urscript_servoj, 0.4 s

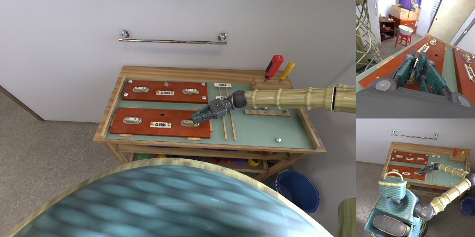R joints 91 38 55 104 -1 -51 -121, 562 30 74, -51 82 -25, 85 52 1, 8. Torso joints 663. Base. Camera 120 16 700, 55 13 -82, 22 -97 0
servoj([1.5948, 0.6646, 0.9640, 1.8231, -0.0113, -0.8933, -2.1185])
rq_move(237)
set_torso([0.663])
set_base([0.000, 0.000, 0.0000])

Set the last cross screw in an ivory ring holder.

servoj([1.5955, 0.6619, 0.9613, 1.8164, -0.0118, -0.9007, -2.1138])
rq_move(254)
set_base([0.000, 0.000, 0.0003])
